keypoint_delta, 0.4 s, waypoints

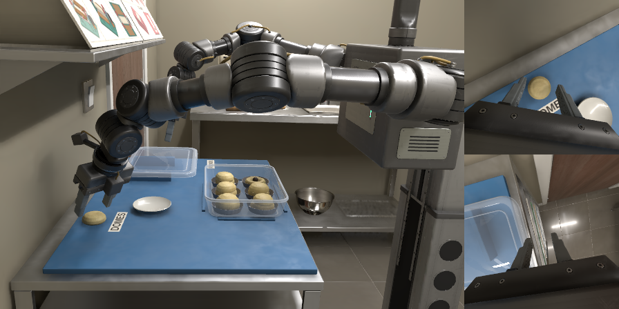R -207 357 1416, -21 98 -1, -6 0 100, 38. L -293 381 861, -38 87 30, 62 0 78, 60. Base. Camera 430, 1 28 96, 100 -4 0

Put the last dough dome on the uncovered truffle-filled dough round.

R500499500 L500523500489500486510500513 B500500500
